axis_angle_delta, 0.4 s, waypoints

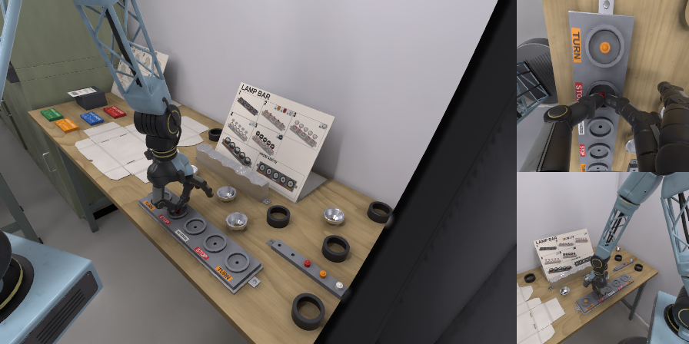R 497 -72 902, 4 -2 -100, 90 -43 4, 0, tips 0 -11 174, 30 100 174, 0 10 176, -30 100 173. Camera -55 -470 1487, 79 22 -58, 30 -95 4

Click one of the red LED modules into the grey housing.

position: 0.0 0.0 0.8; rotation: -0.52 -0.85 0.05 0.7; gripper: 2.6; thumb: 0.0 -1.6 0.2; index: 0.0 2.2 -1.5; middle: 0.0 1.4 0.2; ring: 0.0 2.3 -1.5
